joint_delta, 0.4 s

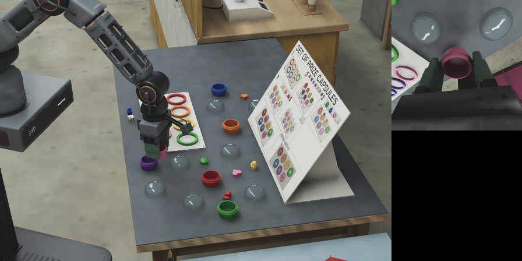R joints 0 43 96 -1 40 2, 548 -4 82, 1 -1 -100, -3 -100 1, 52. Torso joints 583. Base. Camera 1149 -1334 1084, -29 79 -55, 94 33 -2

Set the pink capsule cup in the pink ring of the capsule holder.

R370467567508470620497 B500500500
